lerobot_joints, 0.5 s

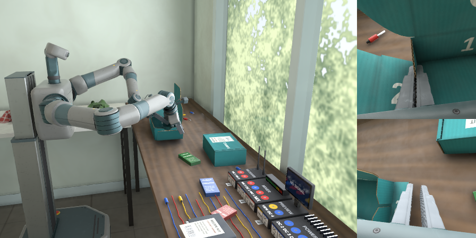R joints 97 55 -90 98 -81 58 -130, 713 -250 106, 39 45 -80, -3 -86 -50, 16. L joints 110 27 -127 121 35 -69 114, 697 124 32, 79 -1 -62, -2 -100 0, 2. Torso joints 598. Base. Camera 388 -1771 655, 19 94 -30, 98 -20 -1
{"right_j1.pos": 96.9, "right_j2.pos": 54.8, "right_j3.pos": -90.2, "right_j4.pos": 97.9, "right_j5.pos": -81.2, "right_j6.pos": 58.4, "right_j7.pos": -129.9, "right_grip.pos": 12, "left_j1.pos": 110.1, "left_j2.pos": 27.3, "left_j3.pos": -126.5, "left_j4.pos": 121.3, "left_j5.pos": 34.8, "left_j6.pos": -68.7, "left_j7.pos": 114.4, "left_grip.pos": 2, "t1.pos": 598.0, "forward.pos": 0.0, "left.pos": 0.0, "turn_left.pos": 0.0}

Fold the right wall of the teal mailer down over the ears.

{"right_j1.pos": 90.8, "right_j2.pos": 53.9, "right_j3.pos": -87.7, "right_j4.pos": 101.4, "right_j5.pos": -77.1, "right_j6.pos": 45.3, "right_j7.pos": -126.6, "right_grip.pos": 20, "left_j1.pos": 109.9, "left_j2.pos": 27.1, "left_j3.pos": -126.6, "left_j4.pos": 121.2, "left_j5.pos": 34.7, "left_j6.pos": -68.6, "left_j7.pos": 114.4, "left_grip.pos": 0, "t1.pos": 599.9, "forward.pos": 0.1, "left.pos": -0.1, "turn_left.pos": 0.0}
